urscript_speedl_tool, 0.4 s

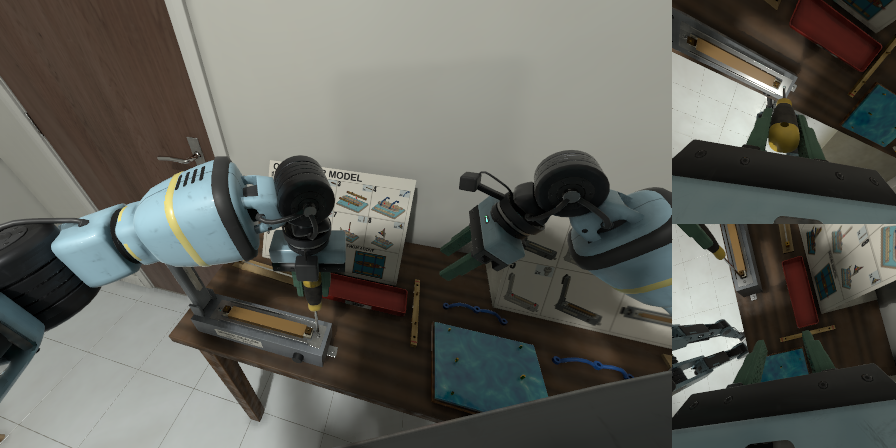R 205 371 325, -44 88 14, 30 -1 95, 50. L -41 402 288, 1 100 0, 100 -1 -2, 33. Base. Head -10 41. Camera 642, 0 66 75, 100 0 0

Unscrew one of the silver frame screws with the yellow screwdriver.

speedl(in_tool([0.000, 0.000, 0.000, 0.00, 0.00, 0.00]), a=5) # right
rq_move(138) # right
speedl(in_tool([0.003, -0.005, -0.001, 0.00, 0.00, 2.12]), a=5) # left
rq_move(255) # left
set_base([0.000, 0.000, 0.000])
set_head([0.00, 0.00])
